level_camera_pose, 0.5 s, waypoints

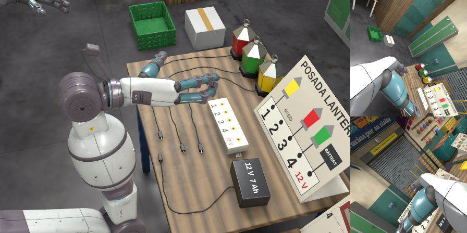R 33 609 658, 58 19 79, 81 -1 -59, 119, tips 21 -14 152, 30 130 154, 6 130 155. L -395 750 1099, 87 27 -41, -28 -41 -87, 119, tips 21 14 152, 30 -130 154, 6 -130 154. Base. Camera 1164, 1 76 64, 100 -1 0
R508652415558519579581499441119t500500500i500500500m500500500 L401688525587527459472459413119t500500500i500500500m500500500 B500500500

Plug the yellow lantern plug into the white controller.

R510653414557520580581499442119 L403688524587527459472459413119
